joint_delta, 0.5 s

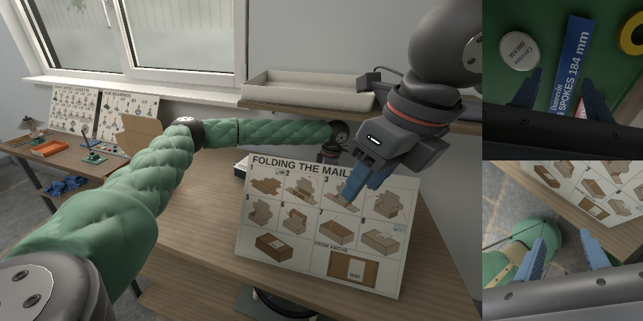R joints 100 26 -68 132 -74 95 -135, 460 54 1115, 10 18 -98, 90 -44 0, 48. L joints 84 38 -88 89 85 -88 -20, 872 183 815, 0 0 -100, -94 -33 0, 54. Torso joints 544. Base. Camera 136 55 1326, 69 50 -52, 58 -81 0

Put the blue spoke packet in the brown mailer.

R499501500500500500499500 L499499500499499501499500
